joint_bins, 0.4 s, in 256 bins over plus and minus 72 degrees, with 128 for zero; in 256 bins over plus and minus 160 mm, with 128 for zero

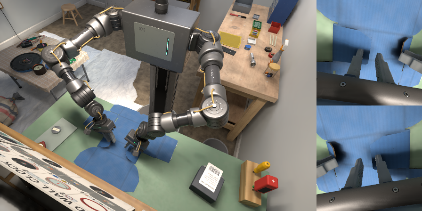R joints 81 22 -104 93 -45 -11 -27, 563 -47 44, 19 42 -89, 8 -91 -41, 26. L joints 83 24 -108 94 -42 -8 -27, 565 63 46, 19 -43 -89, -9 -90 42, 26. Torso joints 769. Base. Camera 879 312 922, -58 -20 -79, -39 92 5

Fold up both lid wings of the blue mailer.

143 128 130 125 112 139 134 86 144 127 127 126 115 139 134 91 127 128 128 128
